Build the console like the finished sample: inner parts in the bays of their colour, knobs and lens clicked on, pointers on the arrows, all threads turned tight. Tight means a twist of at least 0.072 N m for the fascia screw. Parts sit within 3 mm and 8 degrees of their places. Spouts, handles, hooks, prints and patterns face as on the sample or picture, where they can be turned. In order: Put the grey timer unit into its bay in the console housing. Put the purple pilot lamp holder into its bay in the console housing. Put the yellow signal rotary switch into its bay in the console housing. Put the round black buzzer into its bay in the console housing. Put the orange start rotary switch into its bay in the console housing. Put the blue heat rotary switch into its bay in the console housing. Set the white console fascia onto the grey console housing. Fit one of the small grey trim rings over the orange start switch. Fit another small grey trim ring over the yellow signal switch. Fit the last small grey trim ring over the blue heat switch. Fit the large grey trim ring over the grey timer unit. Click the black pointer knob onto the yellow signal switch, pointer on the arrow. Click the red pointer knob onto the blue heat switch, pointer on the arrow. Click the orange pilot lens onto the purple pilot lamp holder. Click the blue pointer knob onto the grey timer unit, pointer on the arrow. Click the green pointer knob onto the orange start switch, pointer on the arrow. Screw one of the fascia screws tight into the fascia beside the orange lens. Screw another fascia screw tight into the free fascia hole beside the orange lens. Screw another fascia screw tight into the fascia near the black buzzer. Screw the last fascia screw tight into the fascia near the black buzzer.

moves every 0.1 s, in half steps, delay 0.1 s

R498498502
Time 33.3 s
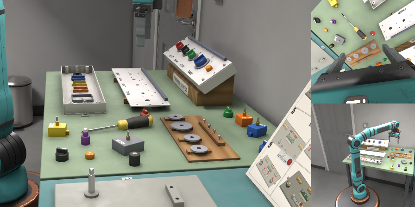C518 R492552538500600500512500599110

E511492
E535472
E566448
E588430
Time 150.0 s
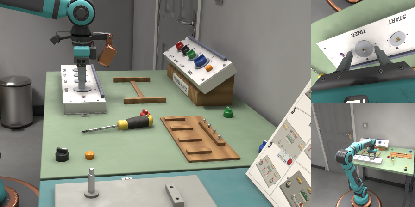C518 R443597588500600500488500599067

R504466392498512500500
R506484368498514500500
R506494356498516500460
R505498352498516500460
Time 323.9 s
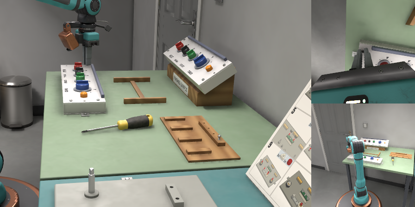C518 R434601674500600500560500420008

R498498499500510500500
R498498499500540500500
R498498499500576500500
R499498497501608498500
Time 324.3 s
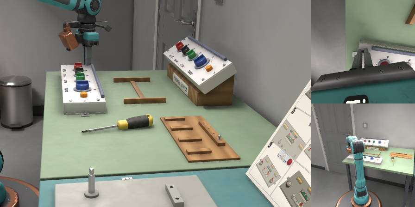C518 R434601674500600500549500413007

R499498497501624498500
R499498498501632498500
R498498498500636500500
R497498496500636500500
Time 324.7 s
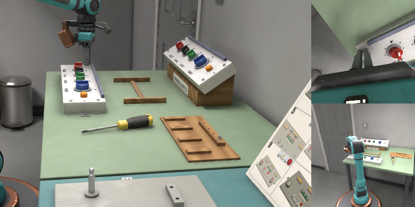C518 R434601674500600500487500401007

R499498496500636500500
R498498497500636500500
R499498496500638500500
R498498496500636500500
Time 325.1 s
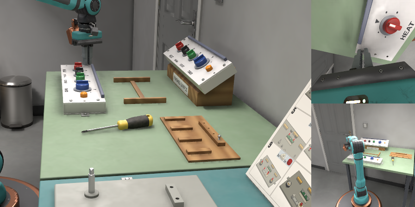C518 R434601674500600500418500443007

R497498497500636500500
R499498496498636500500
R498498496498636500500
R497498497498636500500
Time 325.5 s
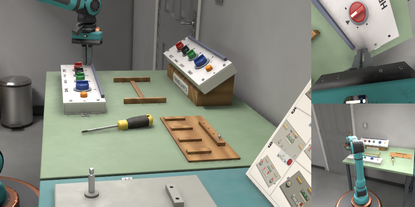C518 R435601674500600500405499532007

R498498496499636498500
R498498497499638498500
R497498497499636499500
R497498496500636500500
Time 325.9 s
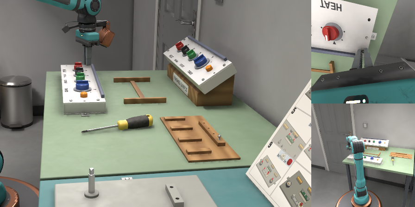C518 R435601674500600500451500587007

R497498497500636500500
R496498498500636500500
R498498496498636500500
R497498497498636501500
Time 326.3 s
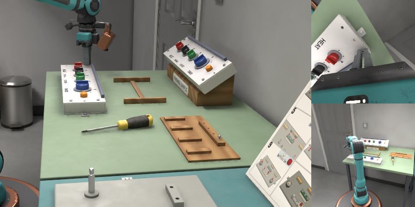C518 R435601674500600501541499591007

R496498498498636501500
R497498497499636501500
R497498498500636500500
R496498498500634500500
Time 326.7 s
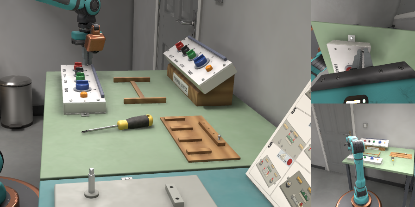C518 R435601674500600500595500532007

R497498497500620500500
R498498498500598502500
R498498498500562502500
hold
